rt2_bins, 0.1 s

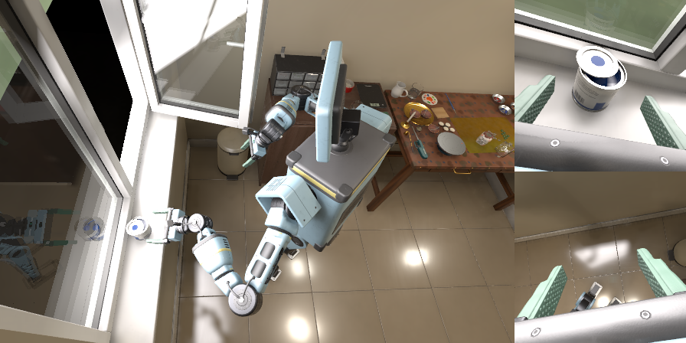R 328 109 1085, 32 37 -87, 75 -67 -1, 86. L 358 592 1063, 73 53 -43, 63 -77 11, 104. Camera -146 733 2219, 28 -45 -85, -74 -66 11

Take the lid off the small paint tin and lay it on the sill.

0 128 128 128 128 128 128 56 130 128 132 121 134 138 13
